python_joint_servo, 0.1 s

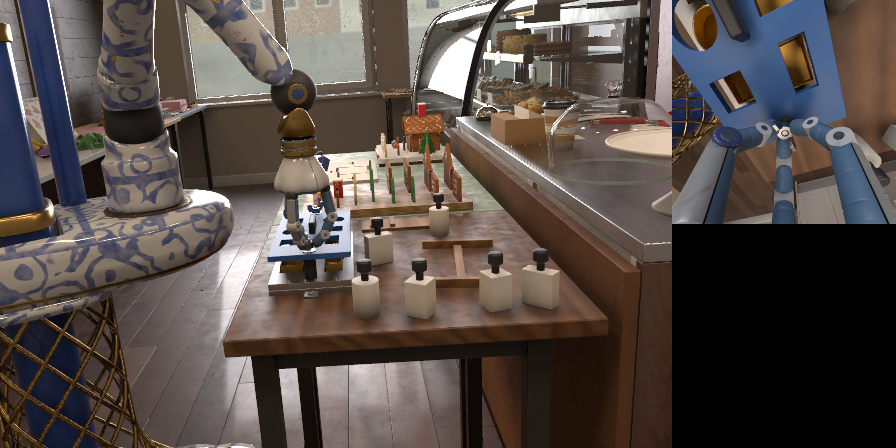R joints -84 -31 -129 131 -41 36 67, 273 -259 92, 0 1 -100, 17 -99 -1, 11, tips 0 -13 146, 13 8 146, -10 6 146. Torso joints 550. Base. Camera -132 -1203 411, 42 86 -27, 89 -46 -7
arm.servo_j([-1.471, -0.534, -2.244, 2.289, -0.714, 0.635, 1.168])
arm.gripper.move(0.011)
arm.move_thumb(0.000, -0.013, 0.146)
arm.move_index(0.013, 0.008, 0.146)
arm.move_middle(-0.010, 0.006, 0.146)
torso.move(0.550)
base.move(0.000, 0.000, 0.000)

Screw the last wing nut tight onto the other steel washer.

arm.servo_j([-1.469, -0.526, -2.239, 2.292, -0.705, 0.633, 1.355])
arm.gripper.move(0.000)
arm.move_thumb(0.000, -0.004, 0.141)
arm.move_index(0.001, 0.001, 0.139)
arm.move_middle(0.000, 0.000, 0.140)
